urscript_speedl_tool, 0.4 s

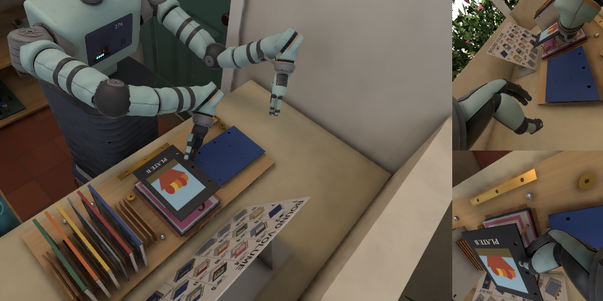R -39 751 547, -28 8 -96, 7 100 6, 0, tips 13 35 103, 17 44 105, 4 44 105. L 224 691 740, 0 100 0, 7 0 100, 39, tips 12 -14 104, 18 -65 105, 4 -65 106. Base. Camera 858, 8 78 62, 99 -10 0

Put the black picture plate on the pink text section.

speedl(in_tool([0.003, 0.055, 0.005, -0.37, -0.03, -0.05]), a=5) # right
rq_move(255) # right
set_thumb([0.000, 0.000, 0.000]) # right
set_index([0.000, 0.000, 0.000]) # right
set_middle([0.000, 0.000, 0.000]) # right
speedl(in_tool([0.000, 0.000, 0.000, 0.00, 0.00, 0.00]), a=5) # left
rq_move(131) # left
set_thumb([0.000, 0.000, 0.000]) # left
set_index([0.000, 0.000, 0.000]) # left
set_middle([0.000, 0.000, 0.000]) # left
set_base([0.000, 0.000, 0.000])
